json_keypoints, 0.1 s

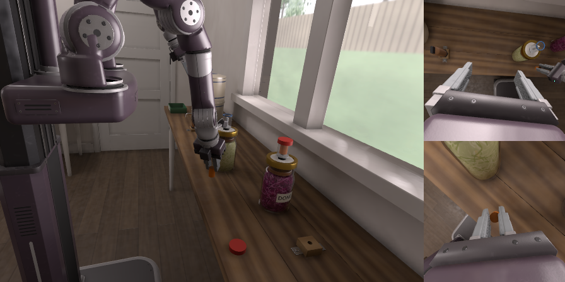R 399 -40 825, 29 32 -90, 74 -67 0, 21. L 386 274 1101, 46 -8 -89, -17 -98 0, 94. Base. Camera 123 -784 1219, 31 88 -35, 95 -31 7
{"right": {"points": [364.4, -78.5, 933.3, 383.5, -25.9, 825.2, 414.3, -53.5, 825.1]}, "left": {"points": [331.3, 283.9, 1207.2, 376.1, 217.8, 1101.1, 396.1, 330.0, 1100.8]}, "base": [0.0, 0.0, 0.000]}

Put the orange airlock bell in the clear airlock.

{"right": {"points": [372.3, -71.6, 978.4, 397.9, -25.1, 870.3, 413.2, -38.3, 870.2]}, "left": {"points": [331.2, 284.0, 1207.3, 376.1, 217.9, 1101.1, 396.0, 330.2, 1100.9]}, "base": [-0.2, 0.1, 0.000]}
